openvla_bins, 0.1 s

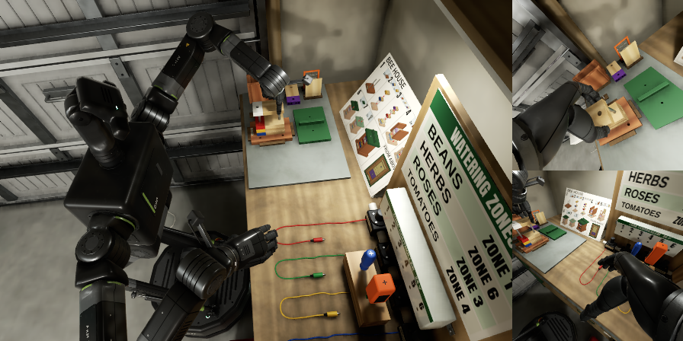R -23 166 817, -8 12 99, 94 -32 11, 96, tips 15 -12 123, 21 106 124, 4 106 125, -13 107 122, -28 104 102. L 78 -236 1181, 9 58 81, 7 81 -58, 50, tips 15 -14 124, 25 -79 125, 7 -79 125, -10 -42 56, -22 -42 51. Base. Camera 1015, -9 -57 -81

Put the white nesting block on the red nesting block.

128 128 128 128 128 128 255 128 128 128 128 128 128 128 128 128 128 128 128 128 128 128 128 127 134 128 128 128 93 128 128 128 128 128 128 128 128 128 128 128 128 128 128 128 128 128 128
